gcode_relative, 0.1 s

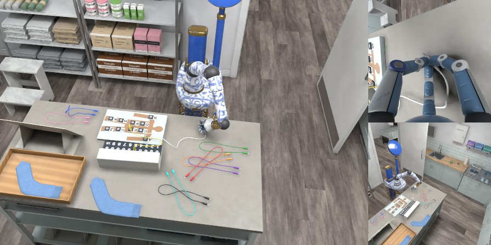R 399 88 21, -43 -56 -71, 43 56 -71, 4, tips 0 -9 144, 10 3 145, -10 4 145. Base. Camera 1872 105 1796, -64 -6 -76, -11 99 1

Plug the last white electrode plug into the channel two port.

G91 G1 X0.0 Y0.0 Z2.9 A0.0 B0.0 C0.0 S0.0
M100 (thumb) 0.0 1.5 -0.3
M100 (index) -1.1 -1.2 -1.2
